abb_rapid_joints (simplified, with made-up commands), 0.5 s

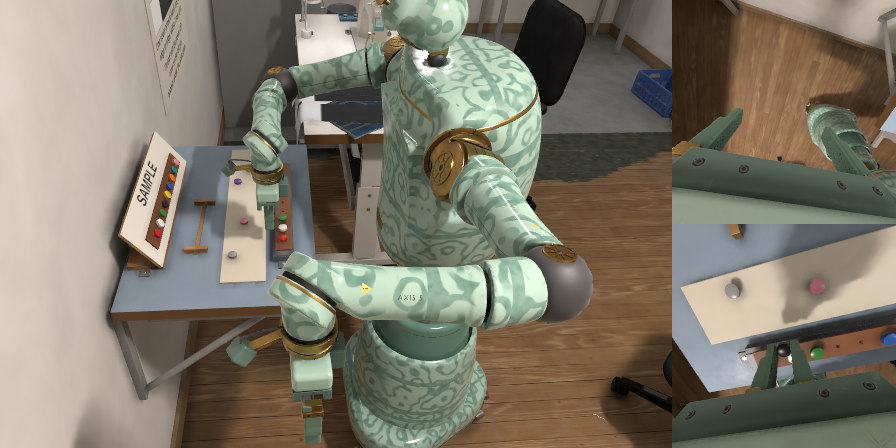R joints 82 15 -85 103 113 -116 127, 410 -7 915, 0 0 -100, -3 -100 0, 19. L joints 31 101 -20 100 137 -111 43, 365 546 1056, 0 0 -100, 0 -100 0, 110. Torso joints 315. Base. Camera 400 966 1712, -11 -76 -64, -99 12 3
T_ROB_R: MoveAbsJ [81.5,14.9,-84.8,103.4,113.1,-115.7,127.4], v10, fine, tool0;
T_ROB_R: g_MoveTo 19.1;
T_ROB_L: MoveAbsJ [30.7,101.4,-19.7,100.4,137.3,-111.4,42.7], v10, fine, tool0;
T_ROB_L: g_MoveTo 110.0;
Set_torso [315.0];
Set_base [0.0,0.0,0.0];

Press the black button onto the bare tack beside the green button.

T_ROB_R: MoveAbsJ [80.3,30.0,-84.5,117.9,113.6,-115.7,126.8], v200, fine, tool0;
T_ROB_R: g_MoveTo 0.5;
T_ROB_L: MoveAbsJ [30.6,101.4,-19.5,100.3,137.4,-111.7,42.8], v10, fine, tool0;
Set_torso [313.8];
Set_base [-0.1,0.0,0.0];
